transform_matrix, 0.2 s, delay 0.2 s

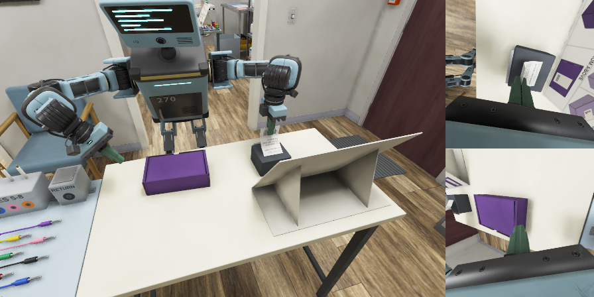R 606 -178 144, 0 54 -84, 28 -81 -52, 0. L 548 356 147, 0 0 -100, 100 10 0, 0. Base. Camera 1200 84 618, -77 11 -62, 16 99 -2
right matrix: 0.961 0.277 0.003 0.606 0.232 -0.811 0.538 -0.178 0.151 -0.516 -0.843 0.144; gripper: 0.000
left matrix: -0.096 0.995 -0.001 0.548 0.995 0.096 0.000 0.356 0.000 -0.001 -1.000 0.147; gripper: 0.000
base: 0.000 0.000 0.000

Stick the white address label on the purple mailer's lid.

right matrix: 0.961 0.277 0.003 0.605 0.232 -0.810 0.538 -0.178 0.152 -0.516 -0.843 0.144
left matrix: -0.092 0.995 0.025 0.558 0.996 0.092 0.009 0.345 0.006 0.026 -1.000 0.193
